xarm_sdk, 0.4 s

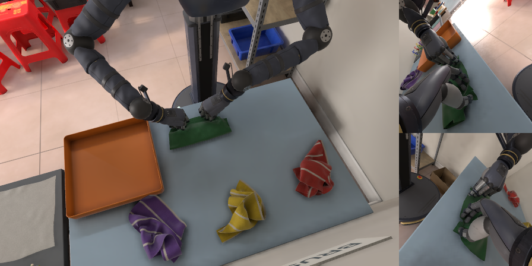R 354 -245 16, 1 1 -100, 0 100 1, 22, tips 15 28 125, 24 69 126, 6 61 126, -10 40 66, -21 39 60. L 348 -100 15, 0 -1 -100, -1 100 -1, 25, tips 15 -27 124, 24 -76 125, 7 -58 126, -10 -40 66, -22 -39 60. Base. Camera 829 -262 847, -44 10 -89, 28 96 -3
right.set_servo_cartesian([354.3, -245.4, 15.6, 179.5, 0.3, -179.8])
right.set_gripper_position(193)
right.move_thumb(14.8, 27.9, 124.5)
right.move_index(24.2, 68.7, 126.3)
right.move_middle(6.1, 60.9, 125.7)
right.move_ring(-10.0, 40.3, 65.7)
right.move_little(-21.4, 38.8, 59.6)
left.set_servo_cartesian([347.8, -99.8, 15.3, -179.5, 0.1, -179.5])
left.set_gripper_position(222)
left.move_thumb(15.0, -26.9, 124.5)
left.move_index(24.0, -75.6, 125.0)
left.move_middle(6.5, -58.5, 126.1)
left.move_ring(-10.0, -40.4, 65.6)
left.move_little(-21.5, -39.0, 59.6)
base.move(0.0, 0.0, 0.0)

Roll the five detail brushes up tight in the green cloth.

right.set_servo_cartesian([354.1, -248.0, 11.3, 179.9, 0.1, -179.7])
right.set_gripper_position(87)
right.move_thumb(14.8, 35.7, 124.6)
right.move_index(24.1, 67.2, 126.1)
right.move_middle(6.1, 51.1, 125.8)
right.move_ring(-10.0, 40.3, 65.8)
right.move_little(-20.8, 38.8, 60.0)
left.set_servo_cartesian([348.0, -97.2, 10.2, -179.8, -0.1, -179.4])
left.set_gripper_position(165)
left.move_thumb(14.8, -33.4, 124.5)
left.move_index(23.9, -75.5, 125.0)
left.move_middle(6.5, -58.5, 125.8)
left.move_ring(-10.1, -40.6, 64.9)
left.move_little(-21.0, -39.1, 58.9)
